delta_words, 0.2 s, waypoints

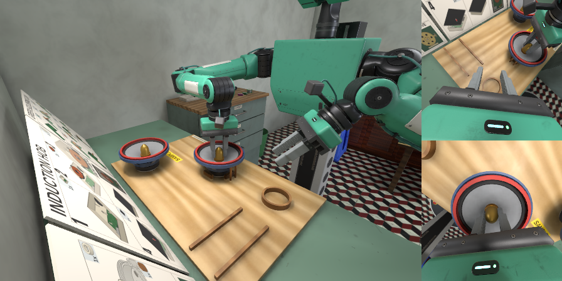R 23 328 586, 0 100 1, -99 1 -16, 27. L 162 242 416, -70 70 12, 16 -1 99, 41. Base. Camera 411, -1 43 90, 100 1 0

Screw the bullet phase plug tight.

R down 1 away 2 cw 27 tipleft 1 close 6 L right 0 tipaway 0 B500500500
